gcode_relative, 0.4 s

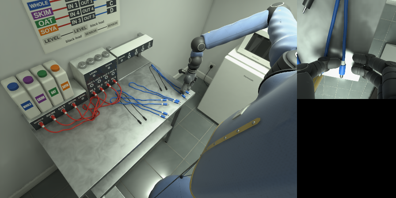R 444 -490 6, -5 3 -100, 0 -100 -3, 24, tips 0 -24 159, 15 22 160, -15 22 160. Base. Camera 244 391 898, 31 -55 -77, -80 -59 10

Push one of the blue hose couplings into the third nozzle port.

G91 G1 X-3.4 Y-6.7 Z-3.9 A-0.3 B0.4 C3.1 S24.0
